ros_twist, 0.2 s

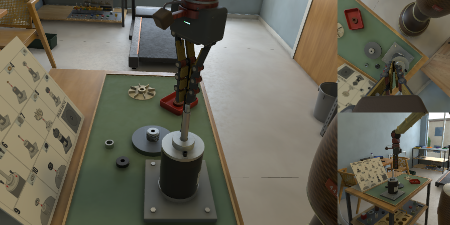R 582 -134 259, 0 0 -100, -44 90 0, 4. Base. Camera 790 340 568, -27 -77 -57, -95 29 6

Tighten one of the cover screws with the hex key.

twist: {linear: {x: 0.009, y: -0.012, z: 0.003}, angular: {x: 0.00, y: 0.01, z: 2.22}}
gripper: {position: 0.000}
cmd_vel: {linear: {x: 0.000, y: 0.000}, angular: {z: 0.00}}
